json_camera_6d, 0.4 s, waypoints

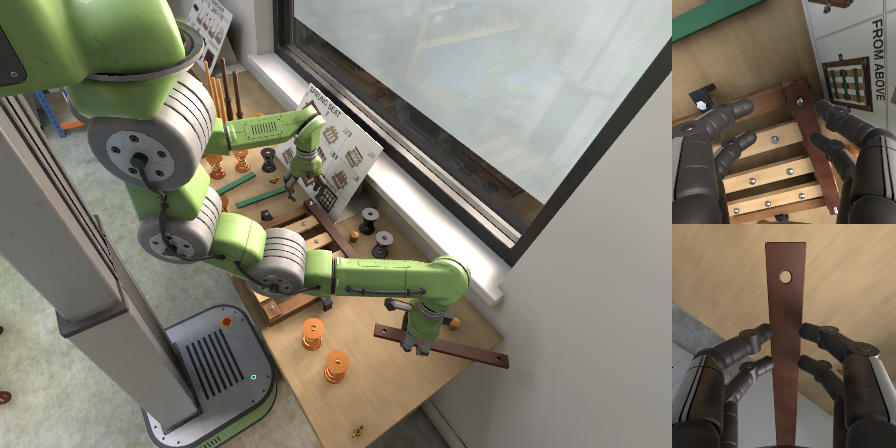R 179 268 854, -9 66 75, 19 -72 66, 23, tips 19 -17 147, 18 22 146, -18 21 146, -18 -18 146. L -98 -98 1141, -9 65 75, 97 -10 21, 58, tips 19 37 147, 18 -37 146, -18 -37 147, -18 36 147. Base. Camera 911, 9 -66 -75
{"right": {"position": [0.179, 0.268, 0.854], "rotation": [-0.977, -0.205, 0.060, 0.192, -0.723, 0.663], "gripper": 0.023, "thumb": [0.019, -0.017, 0.147], "index": [0.018, 0.022, 0.146], "middle": [-0.018, 0.021, 0.146], "ring": [-0.018, -0.018, 0.146]}, "left": {"position": [-0.098, -0.098, 1.141], "rotation": [-0.213, -0.752, 0.624, 0.973, -0.103, 0.208], "gripper": 0.058, "thumb": [0.019, 0.037, 0.147], "index": [0.018, -0.037, 0.146], "middle": [-0.018, -0.037, 0.147], "ring": [-0.018, 0.036, 0.147]}, "base": [0.000, 0.000, 0.000]}

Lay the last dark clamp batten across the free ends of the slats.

{"right": {"position": [0.172, 0.219, 0.894], "rotation": [-0.723, -0.564, 0.399, 0.684, -0.505, 0.526], "gripper": 0.008, "thumb": [0.019, 0.012, 0.132], "index": [0.018, -0.019, 0.125], "middle": [-0.018, -0.019, 0.124], "ring": [-0.018, 0.018, 0.125]}, "left": {"position": [-0.098, -0.098, 1.141], "rotation": [-0.213, -0.752, 0.624, 0.973, -0.104, 0.207], "gripper": 0.058, "thumb": [0.019, 0.037, 0.147], "index": [0.018, -0.037, 0.146], "middle": [-0.018, -0.037, 0.147], "ring": [-0.018, 0.037, 0.147]}, "base": [0.000, 0.000, 0.000]}
